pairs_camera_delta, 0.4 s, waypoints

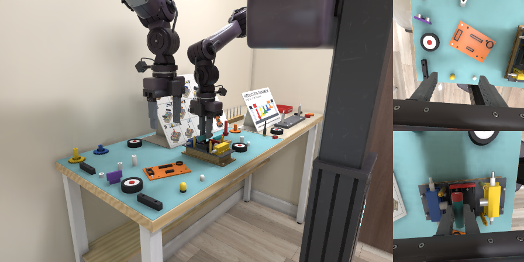R 33 11 920, 0 96 29, 76 19 -62, 17. L -85 -27 709, -1 96 29, 65 -22 73, 73. Base. Camera 364, 1 -96 -29

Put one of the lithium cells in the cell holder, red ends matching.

R: position x=+1 y=+3 z=+2 rotation rx=-0.1 ry=-0.1 rz=+0.1 grip=-9 | L: position x=+0 y=+0 z=+0 rotation rx=+0.0 ry=+0.0 rz=+0.1 | base forward=+0 left=+0 turn_left=+0.0
